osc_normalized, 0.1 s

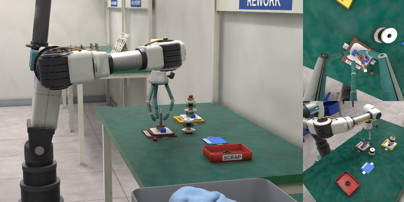R 512 221 64, 0 0 -100, 0 -100 0, 33, tips 0 -20 200, 21 13 201, -21 13 201. Camera -47 -1779 533, 25 95 -19, 97 -26 0

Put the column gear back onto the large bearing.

[0.022, -0.008, 0.127, 0.000, -0.002, 0.042, 0.32, 0.000, -0.035, 0.000, 0.026, 0.015, -0.001, -0.026, 0.015, -0.001]
